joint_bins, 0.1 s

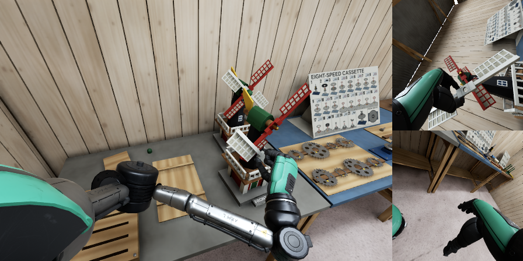R joints -58 10 37 109 76 -37 -57, 115 -449 791, 1 1 -100, 100 0 1, 96, tips 15 -12 123, 21 106 124, 4 106 125, -13 107 122, -28 104 102. L joints 52 19 -88 106 -50 -104 39, 487 49 1124, 67 70 -22, -65 42 -63, 9, tips 15 -30 124, 15 -63 126, 6 -45 62, -10 -43 56, -22 -42 51. Torso joints 390. Base. Head 29 34. Camera 84 42 1466, 72 40 -57, 48 -88 -1

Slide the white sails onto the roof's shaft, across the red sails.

128 128 128 129 128 128 129 255 128 128 128 128 128 128 128 128 128 128 128 128 128 128 128 131 116 132 108 118 130 127 0 128 128 128 128 128 128 128 128 128 128 128 128 128 128 128 127 128 128 128 128 128
